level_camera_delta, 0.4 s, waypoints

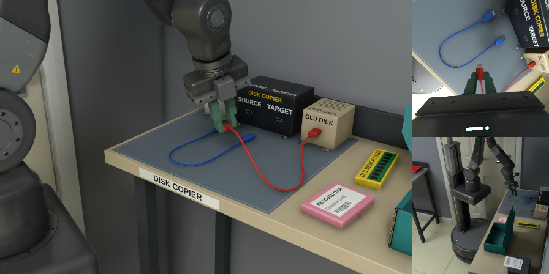R 39 366 862, 19 96 21, 89 -26 37, 17. Camera 454, 0 42 91, 100 0 0

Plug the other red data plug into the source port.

R503501559516549503483
